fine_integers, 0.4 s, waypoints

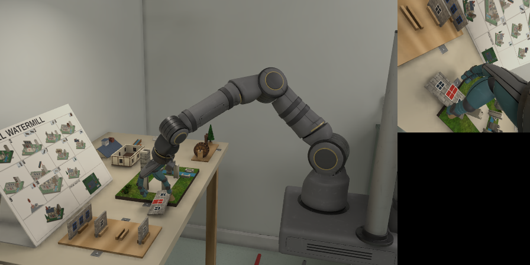R 541 143 57, -20 -23 -95, 98 3 -21, 64, tips 12 1 105, 20 77 105, 5 77 106. Base. Camera 155 1111 566, 25 -92 -30, -97 -26 1
54111,14286,5659,21266,22379,-4791,6368,1217,88,10476,2031,7707,10518,546,7726,10568,0,0,0

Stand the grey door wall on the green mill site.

53342,13808,2317,21235,22327,-4697,6364,1226,185,10506,2048,7705,10517,543,7719,10575,8,-11,-1
